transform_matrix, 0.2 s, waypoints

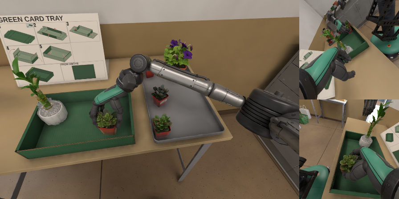R 411 68 884, -42 9 -90, 22 98 0, 45, tips 16 16 124, 21 77 125, 4 76 126, -12 75 121, -27 72 109. L 483 472 963, 0 -7 -100, 2 100 -7, 37, tips 15 -21 124, 21 -73 126, 4 -73 125, -12 -73 121, -27 -75 109. Base. Head -10 40. Camera 143 -14 1282, 66 -13 -74, -17 -98 2
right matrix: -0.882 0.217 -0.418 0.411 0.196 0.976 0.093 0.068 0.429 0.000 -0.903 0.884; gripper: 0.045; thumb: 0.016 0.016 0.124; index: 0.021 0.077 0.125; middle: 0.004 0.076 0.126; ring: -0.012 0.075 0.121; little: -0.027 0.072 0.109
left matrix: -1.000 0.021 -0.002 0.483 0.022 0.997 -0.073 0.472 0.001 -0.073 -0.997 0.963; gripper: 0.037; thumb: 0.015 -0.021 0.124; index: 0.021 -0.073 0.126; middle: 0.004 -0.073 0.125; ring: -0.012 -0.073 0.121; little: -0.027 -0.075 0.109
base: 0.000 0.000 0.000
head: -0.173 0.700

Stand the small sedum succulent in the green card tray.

right matrix: -0.875 0.252 -0.414 0.412 0.229 0.968 0.105 0.067 0.427 -0.003 -0.904 0.856; gripper: 0.030; thumb: 0.016 0.034 0.121; index: 0.021 0.067 0.124; middle: 0.004 0.071 0.124; ring: -0.013 0.073 0.122
left matrix: -1.000 0.022 -0.002 0.483 0.022 0.997 -0.073 0.471 0.001 -0.073 -0.997 0.964; index: 0.021 -0.072 0.126
base: 0.000 0.001 0.000
head: -0.159 0.700
